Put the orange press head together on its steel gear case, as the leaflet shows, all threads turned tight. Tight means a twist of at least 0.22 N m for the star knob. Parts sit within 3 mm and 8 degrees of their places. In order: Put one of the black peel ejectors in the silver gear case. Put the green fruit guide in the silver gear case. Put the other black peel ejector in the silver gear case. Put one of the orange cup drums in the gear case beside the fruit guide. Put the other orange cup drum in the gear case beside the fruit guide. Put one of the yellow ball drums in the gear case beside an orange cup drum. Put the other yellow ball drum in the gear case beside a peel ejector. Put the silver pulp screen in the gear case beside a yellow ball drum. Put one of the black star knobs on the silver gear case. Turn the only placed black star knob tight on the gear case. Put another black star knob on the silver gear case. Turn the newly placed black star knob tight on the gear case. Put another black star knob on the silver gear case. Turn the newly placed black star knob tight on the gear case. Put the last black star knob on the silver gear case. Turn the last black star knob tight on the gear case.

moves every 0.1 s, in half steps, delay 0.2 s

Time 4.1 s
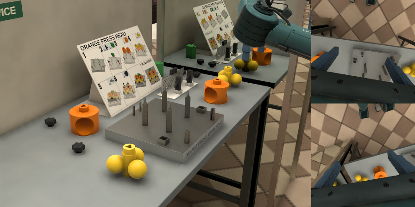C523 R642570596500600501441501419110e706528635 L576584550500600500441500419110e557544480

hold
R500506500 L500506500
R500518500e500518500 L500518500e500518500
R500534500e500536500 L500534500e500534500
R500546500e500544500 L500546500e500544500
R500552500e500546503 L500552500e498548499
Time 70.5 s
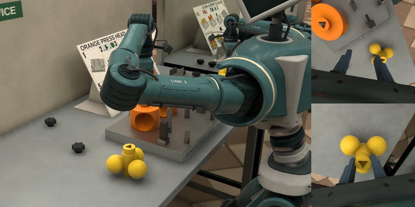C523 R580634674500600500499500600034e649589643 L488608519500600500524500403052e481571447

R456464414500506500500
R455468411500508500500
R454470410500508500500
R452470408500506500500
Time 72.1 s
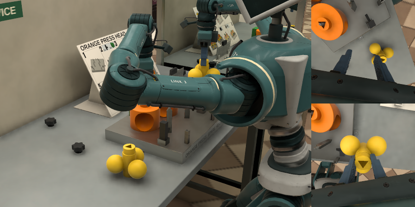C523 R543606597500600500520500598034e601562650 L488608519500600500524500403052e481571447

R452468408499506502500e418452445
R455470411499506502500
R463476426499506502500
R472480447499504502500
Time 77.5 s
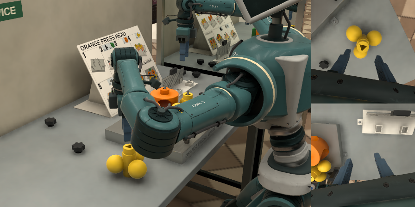C523 R526610630500600499528501596052e599566651 L479625491500600500514500401058e498584421

R499496565
R499498538
hold
hold
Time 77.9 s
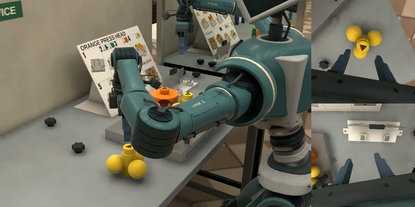C523 R526608647500600499528501596052e601567651 L479625491500600500514499401058e498584421

hold
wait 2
R498500499
hold
R498500499
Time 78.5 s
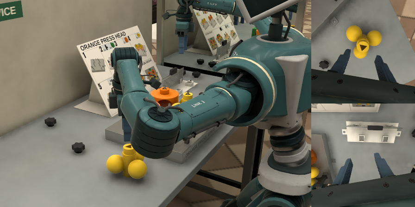C523 R526608648500600500528500596052e601567651 L479625491500600500514499401058e498584421

hold
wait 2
L503520500
L506540502502500501500
L505546504
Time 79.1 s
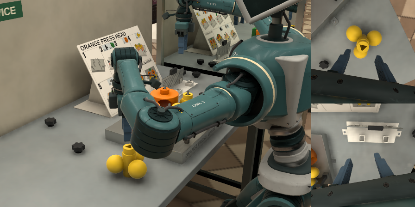C523 R526608648500600500528500596052e601567651 L479625491500600500514499401058e498584421

L503544503
L502540501
L501534498
L501520498
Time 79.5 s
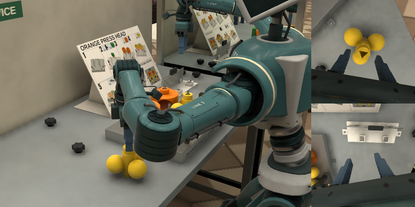C523 R526608648500600500528500596052e601567651 L479634491500600500514500401058e499586420

L500506500
hold
L500500500500500500460
L500500500500500500460
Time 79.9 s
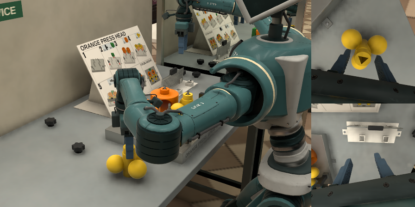C523 R526608648500600500528500596052e601567651 L480639491500600500514500401058e500587419

L500500500500500500460
L500500500500500500460
L500500500500500500464
hold
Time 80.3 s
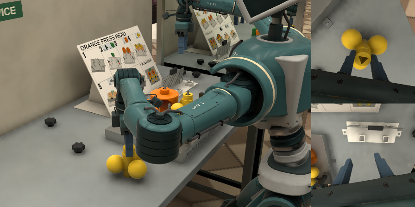C523 R526608648500600500528500596052e601567651 L480639491500600500514500401034e500587419

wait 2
L500472500
L502442501
L503426508500498500500
L508422515500496500500
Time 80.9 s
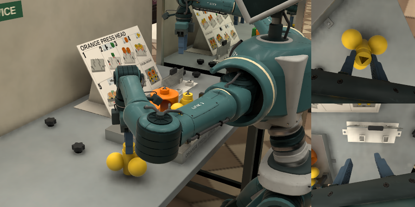C523 R526608648500600500528500596052e601567651 L480635491500600500514500401034e500587419

L516422527500494500500
L524426539500492500500e464468538
L534436553500488500500e458460551
L543448566500486500500e455456561
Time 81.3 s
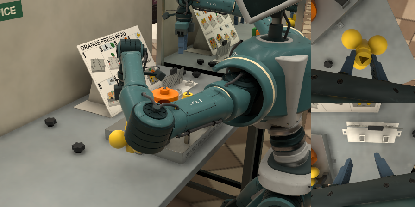C523 R526608647500600500528500596052e601567651 L483616497500600500519500402034e493581426

L548460576500484500500
L551466581500482500500
L551468584501482498500
L551470584501482498500e473448593
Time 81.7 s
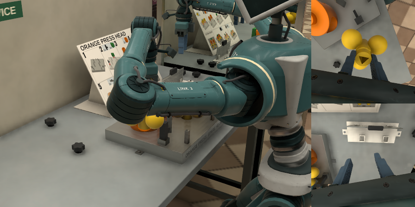C523 R526608648500600500528500596052e601567651 L492607511499600500529500404034e486574437

L553470583500482500500
L550472580500482500500
L540476567501486498500
L531482550503490500500
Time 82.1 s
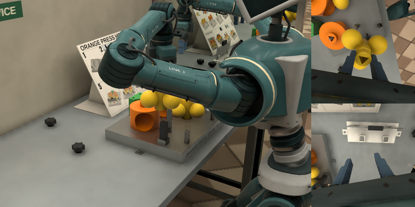C523 R526608648500600500528500596052e601567651 L505600531499600499543500410034e479560464

L518490529502494501500
L508494512500496500500
L502496504
hold
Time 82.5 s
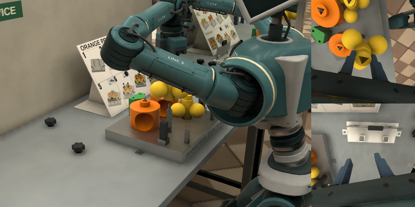C523 R526608648500600500528500596052e601567651 L509597539499600500548500412034e479557472

hold
L500516500
L499532502500502500500e496510499
L499536502e496512499
L500534500e494514498
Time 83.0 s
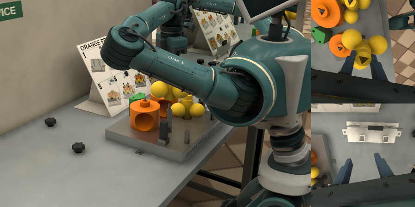C523 R526608648500600500528500596052e601567651 L509599539500600500548500413034e479557472

L500534500e494514500
L500532500e494514500
L501520498e497508500
hold
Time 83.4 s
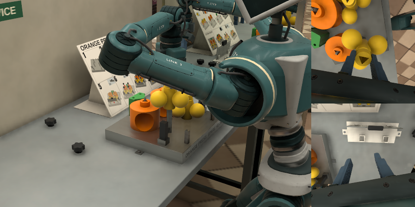C523 R526608648500600500528500596052e601567651 L509607539500600500548500412034e477560472

L500498500
hold
L500502500
L500526500
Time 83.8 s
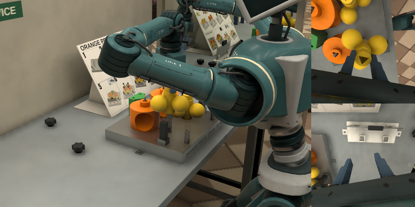C523 R526608648500600500528500596052e601567651 L509610539500600500548500412034e477561472

L500552500
L500566500
L500566500
L500554500
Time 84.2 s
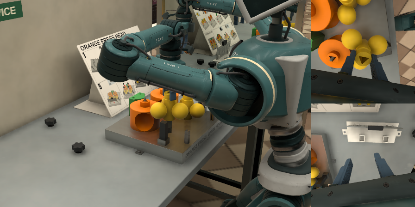C523 R526608648500600500528500596052e601567651 L509620539500600500548500412034e475566473

L500538500
L500518500
L500504500
hold
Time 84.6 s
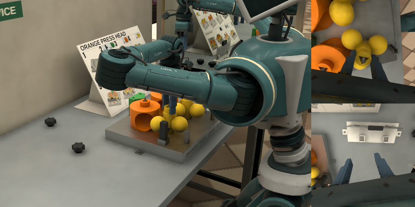C523 R526608648500600500528500596052e601567651 L509629539500600500548500412034e474571473

hold
L500502500500500500518
hold
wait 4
L500502500
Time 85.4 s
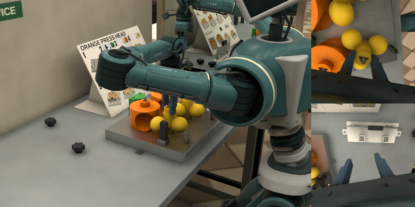C523 R526608648500600500528500596052e601567651 L509629539500600500548500412040e474571474

hold
R499504504500490500485 L500486500
R494512513500472500500 L500460500e507474495
R490520521500456500500 L491442498
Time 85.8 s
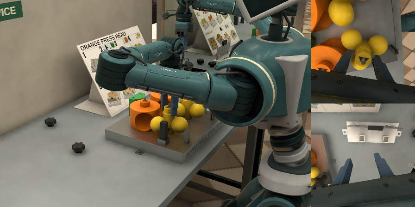C523 R526608648500600500527500596052e601567651 L509629539500600500548500412052e474571474

R488526526500442500500 L477436493
R486528528500438500500 L455448485
R488528529500436500500 L427468477
R488528529500436500500 L410484472
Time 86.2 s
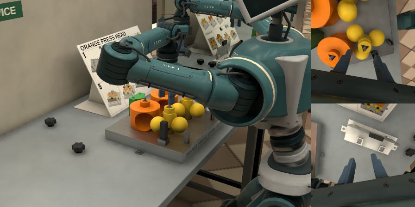C523 R524613653500600500490500600037e599570652 L506616538500600500548500412052e476566471

R485528529499436502500e487508500 L406490471
R486528528499436502500e487508500 L407490473
R488528529500436500500e487512500 L407490473
R489526528500442500500e487512500 L406490471
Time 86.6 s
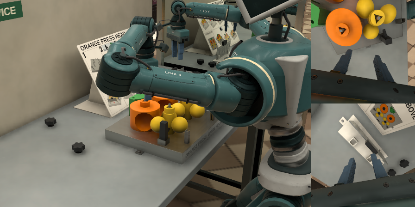C523 R520619659500600499445501583037e596572652 L486612532500600500548500412052e477569460

R490522523500452500500e491506498 L406490471
R493514515502466501500e493506499 L406490471
L406490471500500503500
L416490475
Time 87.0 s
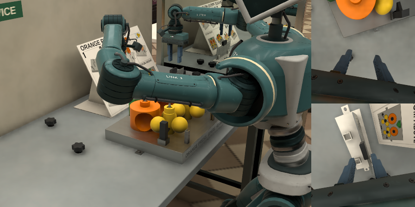C523 R518624664500600500416500555037e593575652 L466610526501600500548499412052e478571454

R502500501500500500500 L430492479
L454496486
L480498496
hold
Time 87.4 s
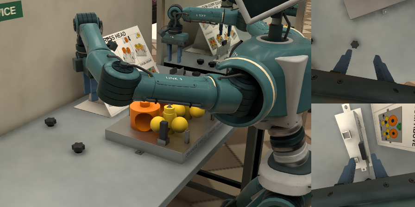C523 R518625665500600500414500552037e593575652 L449608520500600500548500412052e478572454

hold
hold
R496518499
R491536498
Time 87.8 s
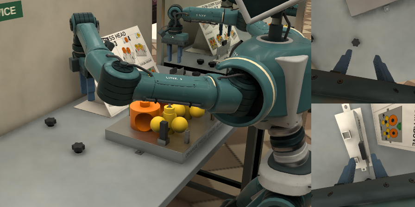C523 R518625665500600500414500552037e593575652 L447608520500600500548500412052e478572454

R491542498
R496538499
R498536499
R500532500
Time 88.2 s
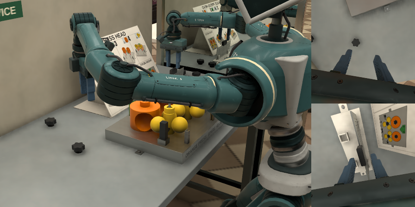C523 R517632665500600500414500552037e592577652 L447608520500600500548500412052e478572454

R500520500
hold
hold
R500498500500500500463
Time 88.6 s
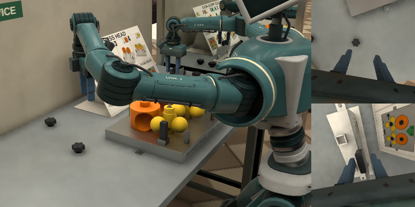C523 R516637664500600500414500552037e592580652 L447608520500600500548500412052e478572454

hold
hold
R500500500
hold
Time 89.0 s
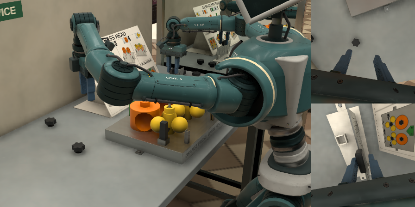C523 R516637665500600500414500552022e592580652 L447608520500600500548500412052e478572454

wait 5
R502500501
hold
hold
hold
R500472500
R500442500
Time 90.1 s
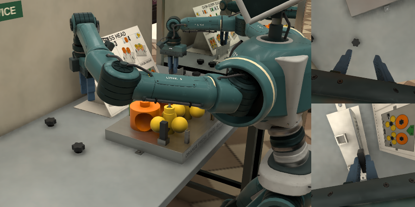C523 R517637665500600500414500552013e592580652 L447608520500600500548500412052e478572454

R500424497
R503422497 L498500499
R508420488497500500500
R518422476e517464496 L500500500
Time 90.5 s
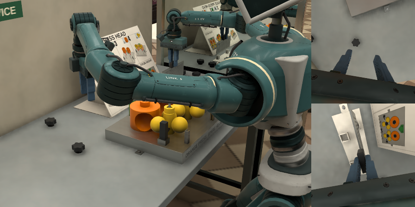C523 R517627664500600500414500552013e592576652 L447608520500600500548500412052e478572454

R533432459500500500500 Le503494497
R544448443
R554468428
R561486420
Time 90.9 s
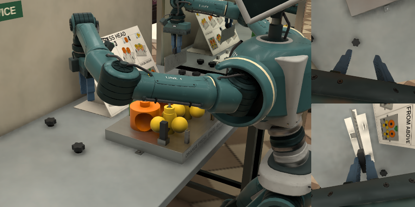C523 R521611659500600500414500552013e596570651 L447608520500600500548500412052e478571454

R562494416
R560496412
R554498410
R547500406500500500500
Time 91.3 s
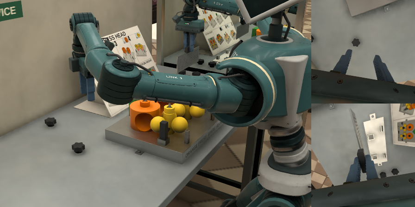C523 R534606642500600500414500552013e608569652 L447608520500600500548500412052e478571454

R541500401e511486496
R534498400
R525498398
R519500392
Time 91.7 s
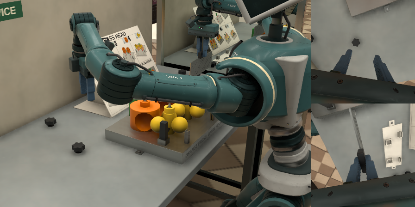C523 R545606622500600501414499552013e613569652 L447608520500600500548500412052e478571454

R512500391
R504498392e438452480
R495498393
R489498390
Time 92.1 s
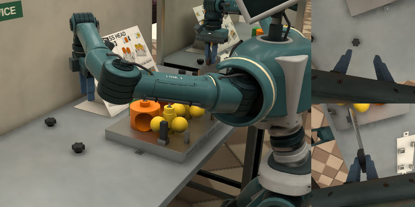C523 R550606599500600501415500552013e605563650 L447608520500600500548500412052e478571454

R479498392
R474498393496500502500e408452439
R468498393e411456428
R464498395e415464421
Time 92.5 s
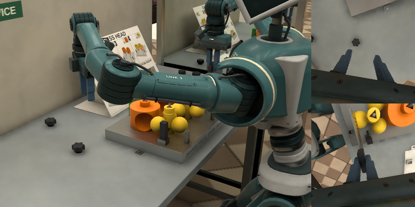C523 R549606576501600501415500552013e586551642 L447608520500600500548500412052e478571454

R464498395
R464500400
R473514424
R484528452
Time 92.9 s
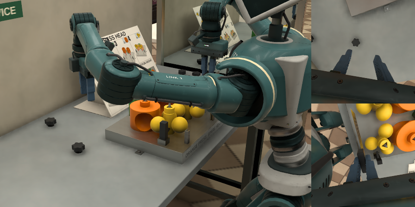C523 R542606554500600500415500552013e568543625 L447608520500600500548500412052e478571454

R491524477
R495512490
R498504496
hold
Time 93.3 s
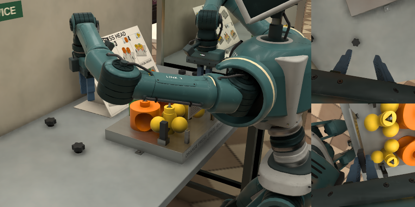C523 R538610542500600500415500552013e558542614 L447608520500600500548500412052e478571454

hold
hold
R499510502
R500522503503500500500
R500528503
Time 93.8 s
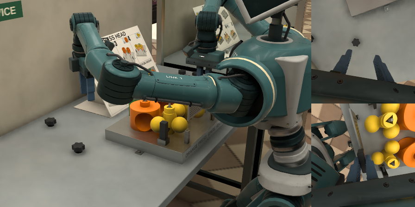C523 R538611542500600499415500552013e558543614 L447608520500600500548500412052e478571454

R500526500
R501524498
R500524500
R500524500e494502495
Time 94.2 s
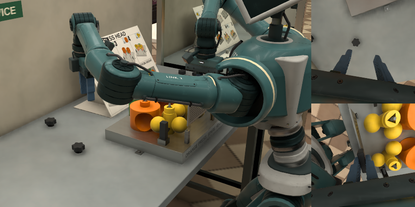C523 R538617542500600501415500552013e556544613 L447608520500600500548500412052e478571454

R500524500
R500532500
R500540500
R500538500
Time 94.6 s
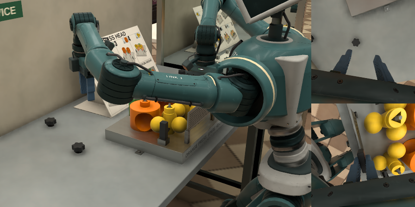C523 R538622542500600501415500552013e555545613 L447608520500600500548500412052e478571454

R500530500
R500518500
hold
hold
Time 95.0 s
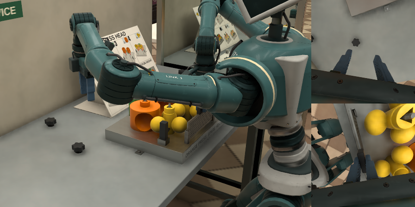C523 R538630542500600501415500552013e552548612 L447608520500600500548500412052e478571454

R500504500500500500518
hold
hold
hold
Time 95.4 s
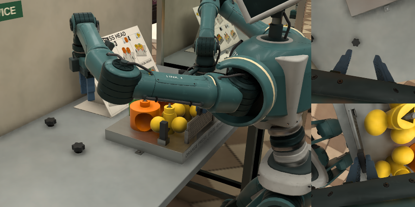C523 R537631542500600501415499552022e551548611 L447608520500600500548500412052e478571454

R500494500 L499504502500498500508
R500472500 L492522503500488500500
R500448506 L483544504501478498500
R503438527 L478560504501470498500
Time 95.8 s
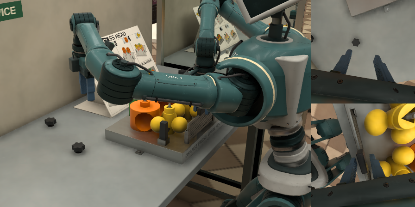C523 R538630542500600501415499552031e552548612 L447608520500600500548500412053e478571454

R505444552 L475568505500464500500
R509464579 L475572507500462500500
R511480597e572510578 L474572506500462500500
R514488602 L475572505500462500500
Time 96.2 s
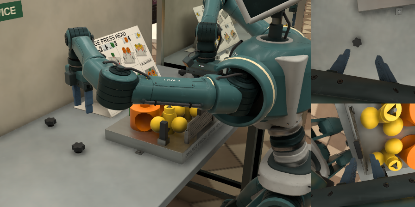C523 R538618548500600501415499552031e559545619 L443620521500600500566500425060e477575455

R513486601 L475568505502464501500
R513486604 L478560504502468501500
R514488602 L483548504500474500500
R513488601501500498500e585532545 L490526502
